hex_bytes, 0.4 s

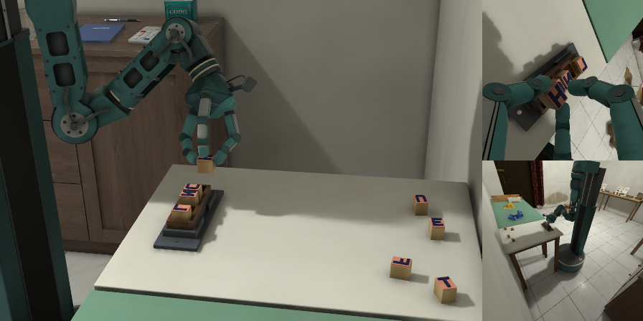R -81 537 1153, -9 67 -74, -91 -36 -21, 26, tips 0 -24 152, 14 8 150, -21 12 152. Base. Camera 642, -1 43 90, 100 3 0

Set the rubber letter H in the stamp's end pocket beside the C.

76F87788F7977D5857EB7800800800800800800800800800800800800
